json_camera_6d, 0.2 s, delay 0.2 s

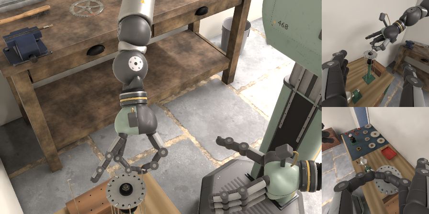R -42 144 706, 11 99 -6, -99 10 -9, 0, tips 0 -10 129, 23 96 135, 0 5 131, -23 96 135. L 122 130 666, -96 -1 28, 19 -72 66, 126, tips 0 76 145, 23 -74 147, 0 -74 147, -23 -74 147. Base. Camera 1761, 1 -70 -72
{"right": {"position": [-0.042, 0.144, 0.706], "rotation": [0.088, -0.067, -0.994, -0.990, 0.101, -0.094], "gripper": 0.000, "thumb": [0.000, -0.010, 0.129], "index": [0.023, 0.096, 0.135], "middle": [0.000, 0.005, 0.131], "ring": [-0.023, 0.096, 0.135]}, "left": {"position": [0.122, 0.130, 0.666], "rotation": [-0.195, -0.690, -0.697, 0.195, -0.724, 0.662], "gripper": 0.126, "thumb": [0.000, 0.076, 0.145], "index": [0.023, -0.074, 0.147], "middle": [0.000, -0.074, 0.147], "ring": [-0.023, -0.074, 0.147]}, "base": [0.000, 0.000, 0.000]}

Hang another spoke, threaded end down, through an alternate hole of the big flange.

{"right": {"position": [-0.043, 0.157, 0.720], "rotation": [0.087, -0.067, -0.994, -0.991, 0.099, -0.094], "gripper": 0.000, "thumb": [0.000, -0.004, 0.125], "index": [0.023, 0.096, 0.135], "middle": [0.000, -0.005, 0.124], "ring": [-0.023, 0.095, 0.135]}, "left": {"position": [0.122, 0.130, 0.666], "rotation": [-0.195, -0.690, -0.697, 0.195, -0.724, 0.662], "gripper": 0.126, "thumb": [0.000, 0.076, 0.145], "index": [0.023, -0.074, 0.147], "middle": [0.000, -0.074, 0.147], "ring": [-0.023, -0.074, 0.147]}, "base": [0.000, 0.000, 0.000]}
